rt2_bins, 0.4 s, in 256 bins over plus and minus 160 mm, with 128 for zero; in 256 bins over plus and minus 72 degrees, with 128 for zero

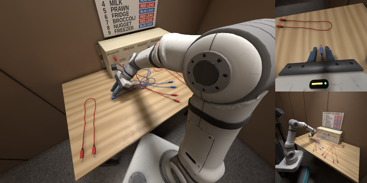R 233 457 59, -54 42 -73, 61 79 0, 29. Base. Head 26 52. Camera -8 183 491, 56 27 -78, 43 -90 0

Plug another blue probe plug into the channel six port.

0 126 130 106 127 128 129 188 128 128 128 128 128
